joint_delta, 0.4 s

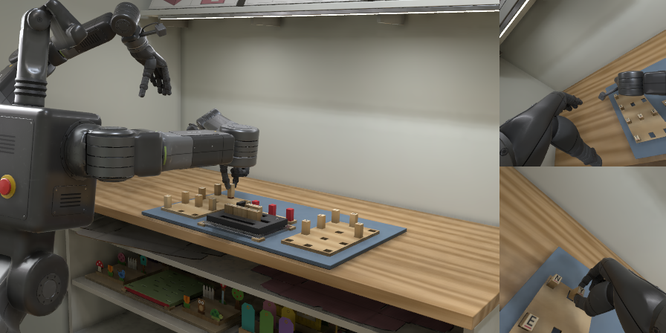R joints 97 24 -85 72 54 -74 63, 689 -136 64, 0 0 -100, 98 -20 0, 5, tips 15 32 124, 15 61 126, 6 43 74, -10 40 66, -22 39 59. L joints 129 17 -77 86 82 -100 67, 514 18 345, 0 0 -100, -100 0 0, 96, tips 15 12 123, 21 -106 124, 4 -106 125, -13 -107 122, -28 -104 102. Torso joints 186. Base. Camera -835 -1013 466, 87 46 -19, 47 -88 2

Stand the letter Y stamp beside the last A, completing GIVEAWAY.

R547568510593538450501495t502511496i502490496m500500497r500500497l501500497 L503499501499501498500500 T499 B500500500
